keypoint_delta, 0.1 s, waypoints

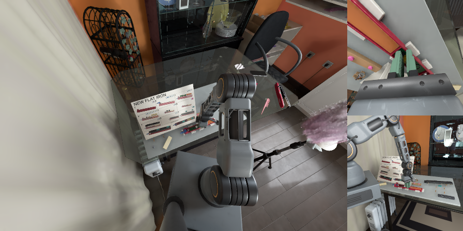R 203 787 407, 0 100 0, -14 0 -99, 10. Base. Head 12 58. Camera 828, 0 85 53, 100 0 0

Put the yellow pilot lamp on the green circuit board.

R499497499500500492503500511 B499500499 E499500
